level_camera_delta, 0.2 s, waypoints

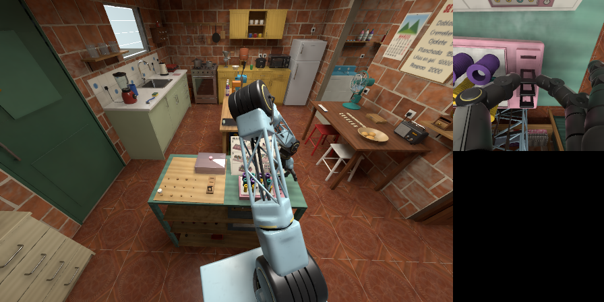R 359 792 668, 4 100 1, 100 -4 -3, 22, tips 0 -24 175, 30 99 175, 0 21 177, -30 100 175. Base. Head -15 41. Camera 1766, 0 65 76, 100 0 0

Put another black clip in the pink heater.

R500505500500500500485t500514495i500500500m500478491r500500500 B500500500
